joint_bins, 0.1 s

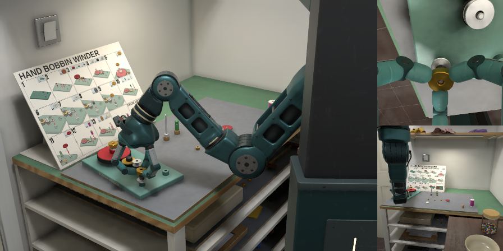R joints -83 28 110 14 -100 166, 105 459 58, 0 0 -100, 26 -97 -1, 22, tips 0 -19 134, 17 10 135, -16 9 135. Torso joints 614. Base. Camera -954 266 664, 91 6 -40, 6 -100 -2

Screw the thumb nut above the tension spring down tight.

127 128 128 123 128 133 11 128 128 128 128 128 128 128 128 128 128 128 128 128
